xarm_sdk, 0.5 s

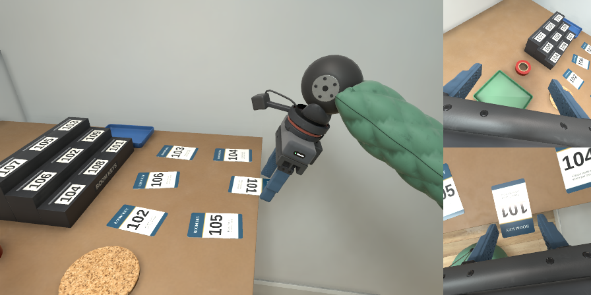R 636 -187 12, 33 21 -92, 54 -84 0, 64. L 744 319 212, 71 -34 -62, -46 -89 -4, 110. Camera 410 195 338, 58 -64 -50, -75 -67 -1
right.set_servo_cartesian([636.3, -186.7, 12.0, 180.0, -22.9, 32.9])
right.set_gripper_position(498)
left.set_servo_cartesian([744.2, 319.0, 211.8, -176.4, -51.6, -30.1])
left.set_gripper_position(850)

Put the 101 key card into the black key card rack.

right.set_servo_cartesian([632.6, -188.3, 0.9, 180.0, -22.6, 32.9])
left.set_servo_cartesian([744.8, 320.0, 210.8, -176.3, -51.6, -30.1])
